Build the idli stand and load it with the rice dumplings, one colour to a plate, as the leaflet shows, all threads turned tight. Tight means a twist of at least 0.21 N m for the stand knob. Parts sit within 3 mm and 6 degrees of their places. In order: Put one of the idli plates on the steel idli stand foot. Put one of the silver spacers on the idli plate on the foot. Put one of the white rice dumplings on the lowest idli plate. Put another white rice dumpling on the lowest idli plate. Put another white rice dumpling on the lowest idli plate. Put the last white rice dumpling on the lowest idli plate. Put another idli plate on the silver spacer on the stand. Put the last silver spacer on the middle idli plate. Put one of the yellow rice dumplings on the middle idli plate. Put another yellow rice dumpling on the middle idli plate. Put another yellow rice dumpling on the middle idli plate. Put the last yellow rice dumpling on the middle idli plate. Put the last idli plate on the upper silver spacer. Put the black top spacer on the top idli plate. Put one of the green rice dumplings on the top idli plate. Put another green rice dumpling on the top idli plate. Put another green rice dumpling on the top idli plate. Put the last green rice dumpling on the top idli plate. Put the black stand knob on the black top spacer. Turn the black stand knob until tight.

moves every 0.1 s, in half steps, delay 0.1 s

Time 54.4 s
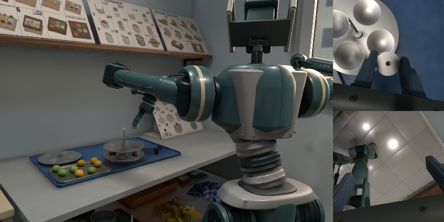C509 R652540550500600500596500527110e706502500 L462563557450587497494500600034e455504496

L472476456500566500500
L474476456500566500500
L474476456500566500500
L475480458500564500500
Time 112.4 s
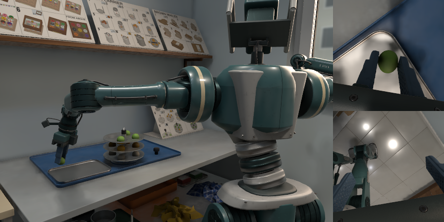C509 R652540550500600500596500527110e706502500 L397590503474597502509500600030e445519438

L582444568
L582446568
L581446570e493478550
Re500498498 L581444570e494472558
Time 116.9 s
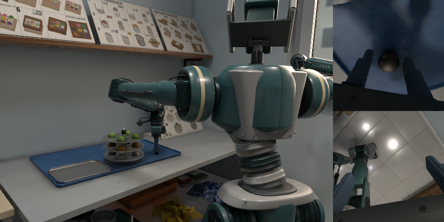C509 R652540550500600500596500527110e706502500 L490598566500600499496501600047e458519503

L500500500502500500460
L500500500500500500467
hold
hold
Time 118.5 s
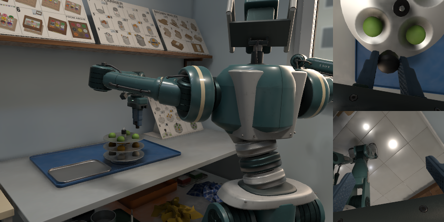C509 R652540550500600500596500527110e706502500 L466560548501600500433500575030e446506476

L449470463500458502500
L470484480498476500500
L487492492498490500500
hold
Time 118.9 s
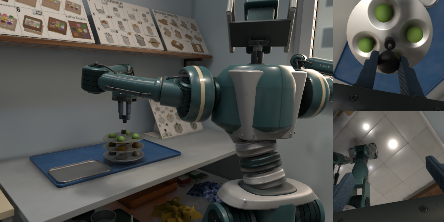C509 R652540550500600500596500527110e706502500 L455553540500600500414500550030e444506466

hold
hold
L500514500
L500528498
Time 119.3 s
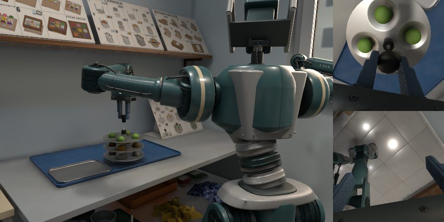C509 R652540550500600500596500527110e706502500 L454553539500600500412500548030e444506466

L498528498
L500520498
L500516498
L500514500
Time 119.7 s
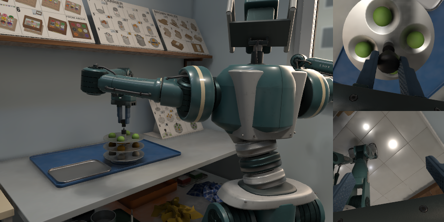C509 R652540550500600500596500527110e706502500 L454558539500600499412500548030e444508465

L500514502
L500516500
hold
L500506500
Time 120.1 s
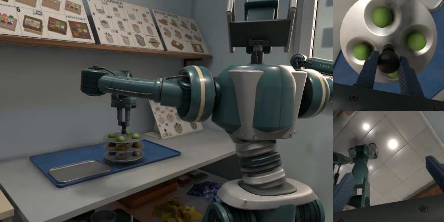C509 R652540550500600500596500527110e706502500 L454561539500600500412500548030e444509465

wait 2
L500510500500548500500e500496498
L500514500500596500500
L500516500500618500500
L500516500500620500500
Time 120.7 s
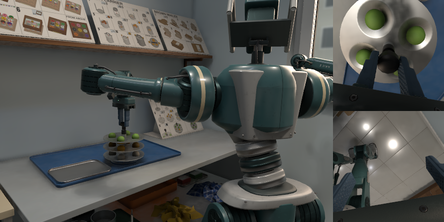C509 R652540550500600500596500527110e706502500 L454561539500600500433500574030e444508465

L500514500500622500500
L500514500500620500500e500502500
L500514500500620500500e500498498
L500514500500620500500
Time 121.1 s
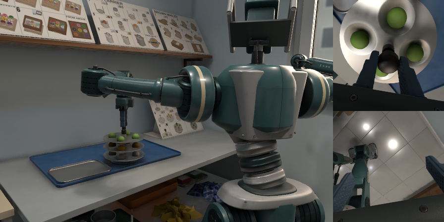C509 R652540550500600500596500527110e706502500 L454561539500600500515500599030e444509465

L500514500500620500500
L500514500500622500500
L500514498500622500500
L500514498498620500500e500500500
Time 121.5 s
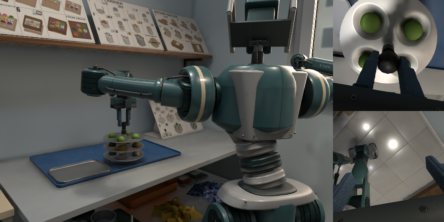C509 R652540550500600500596500527110e706502500 L454561539500600500586500551030e444509465

L500514498498620500500e500498500
L500514498498620500500e500500500
L500514498498620500500
L500514498500620500500
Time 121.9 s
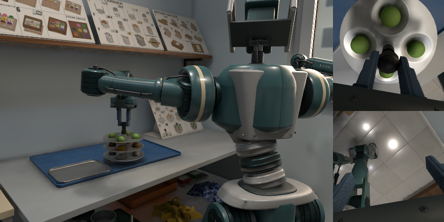C509 R652540550500600500596500527110e706502500 L454561539500600500594500467030e444509465

L500514498500622500500
L500514498498622500500
L500514498498620500500
L498514498500620500500e500498498
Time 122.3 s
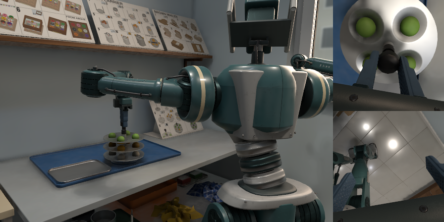C509 R652540550500600500596500527110e706502500 L454561539500600500534500406030e443510465

L498514498500620500500
L498514500500620502500
L498514500500620502500
L500514500500620500500
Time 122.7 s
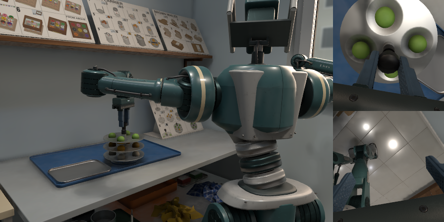C509 R652540550500600500596500527110e706502500 L454561539500600501449500414030e443510465

L500512500498622500500
L500512500498612500500e500498500
L500512500500572500500
L500512500500528500500
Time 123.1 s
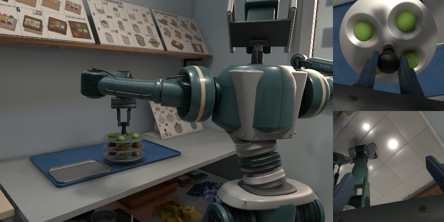C509 R652540550500600500596500527110e706502500 L454561539500600500402500482030e443510465

hold
hold
L500512500498500500510
hold
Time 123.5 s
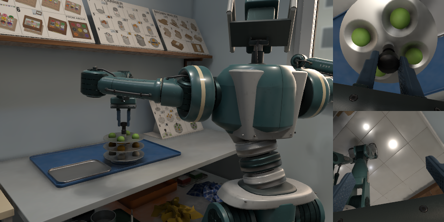C509 R652540550500600500596500527110e706502500 L454561539500600501400500494030e443510465

hold
hold
L500498500502492500500
L500494500500452500500
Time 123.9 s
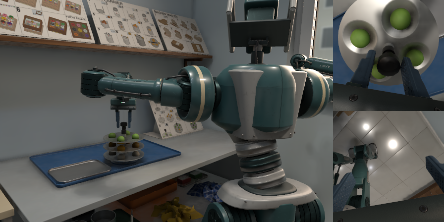C509 R652540550500600500596500527110e706502500 L454563539500600500400500494040e443510465

L500490500500408500500
L500492500500386500500
L500498500500380500500e500496498
L500500500500380500500
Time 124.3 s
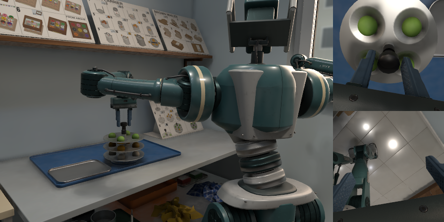C509 R652540550500600500596500527110e706502500 L454561539500600500419500441040e443510465

L500500500500380500500
L500500500500380500500
L500500500500382500500e500494498
L500500500500382500500
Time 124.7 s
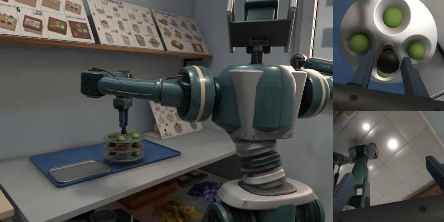C509 R652540550500600500596500527110e706502500 L454561539500600500495500400040e443510465

L500500500500380500500
L500500500500380500500
L500500500500380500500
L500500500500380500500e500496498
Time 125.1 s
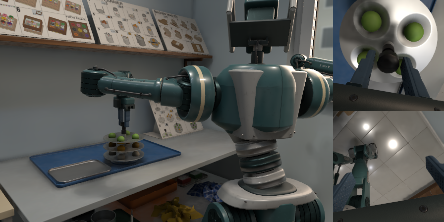C509 R652540550500600500596500527110e706502500 L454561539500600500574500432040e444509465

L500500500500380500500
L500500500500382500500
L500500500500382500500
L500500500500380500500e500494498
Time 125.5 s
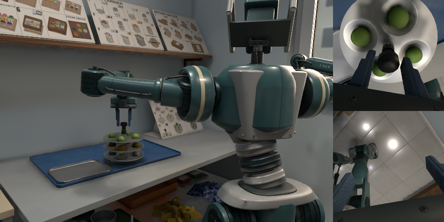C509 R652540550500600500596500527110e706502500 L454561539500600500599500514040e444509465

L500500500500380500500
L500500500500380500500
L500502500500380500500
L500502500500380500500
